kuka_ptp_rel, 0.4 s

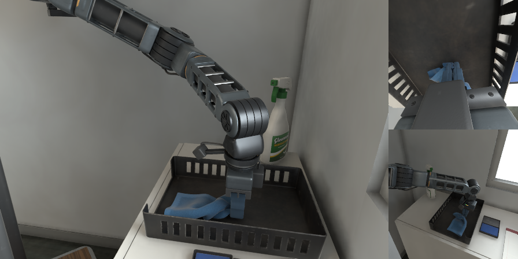R joints 37 64 92 64 116 82 122, 539 -579 28, 8 7 -99, -73 -68 -10, 7. Torso joints 441. Camera 167 -933 410, 54 76 -36, 82 -57 2

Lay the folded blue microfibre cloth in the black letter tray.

PTP_REL {A1 3.92, A2 1.80, A3 -0.43, A4 -7.18, A5 -1.83, A6 -2.23, A7 11.04}
GRIP(4.4)
